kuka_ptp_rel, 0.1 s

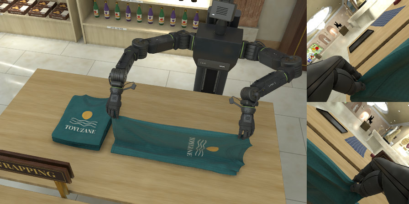R joints 102 47 -98 51 97 -50 -2, 712 -405 1014, 15 1 -99, 98 8 15, 0, tips 13 32 105, 18 43 106, 2 41 105, -11 38 102, -23 40 92. L joints 116 37 -115 86 71 -57 63, 666 189 1014, 15 2 -99, -98 -8 -15, 0, tips 13 -31 105, 18 -44 106, 1 -42 106, -11 -38 102, -23 -40 92. Torso joints 635. Base. Camera 1558 6 2055, -68 -18 -71, -27 96 1

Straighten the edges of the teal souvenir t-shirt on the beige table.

R: PTP_REL {A1 0.04, A2 -0.82, A3 0.14, A4 -1.29, A5 -0.01, A6 -0.05, A7 -0.33}
L: PTP_REL {A1 -0.01, A2 -0.46, A3 0.14, A4 -1.00, A5 0.33, A6 0.07, A7 -0.62}
